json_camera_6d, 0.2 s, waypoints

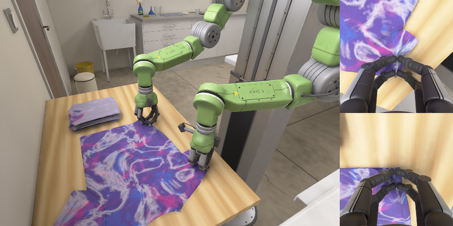R -101 36 835, -2 83 56, 90 -23 37, 0, tips 19 -9 145, 18 5 142, -18 8 144, -18 -7 144. L 105 172 641, -1 83 56, 54 -47 70, 0, tips 18 9 144, 18 -6 143, -18 -8 143, -18 8 143. Base. Camera 518, 1 -82 -57
{"right": {"position": [-0.101, 0.036, 0.835], "rotation": [-0.433, -0.514, 0.741, 0.901, -0.228, 0.368], "gripper": 0.000, "thumb": [0.019, -0.009, 0.145], "index": [0.018, 0.005, 0.142], "middle": [-0.018, 0.008, 0.144], "ring": [-0.018, -0.007, 0.144]}, "left": {"position": [0.105, 0.172, 0.641], "rotation": [-0.840, -0.315, 0.442, 0.542, -0.468, 0.698], "gripper": 0.000, "thumb": [0.018, 0.009, 0.144], "index": [0.018, -0.006, 0.143], "middle": [-0.018, -0.008, 0.143], "ring": [-0.018, 0.008, 0.143]}, "base": [0.000, 0.000, 0.000]}

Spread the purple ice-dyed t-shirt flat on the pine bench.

{"right": {"position": [-0.106, 0.031, 0.830], "rotation": [-0.433, -0.513, 0.741, 0.901, -0.229, 0.368], "gripper": 0.000, "thumb": [0.018, 0.014, 0.132], "index": [0.018, -0.023, 0.125], "middle": [-0.018, -0.024, 0.124], "ring": [-0.018, 0.024, 0.124]}, "left": {"position": [0.086, 0.158, 0.619], "rotation": [-0.776, -0.365, 0.514, 0.630, -0.432, 0.645], "gripper": 0.000, "thumb": [0.018, -0.013, 0.132], "index": [0.018, 0.022, 0.124], "middle": [-0.018, 0.022, 0.124], "ring": [-0.018, -0.023, 0.124]}, "base": [0.000, 0.000, 0.000]}
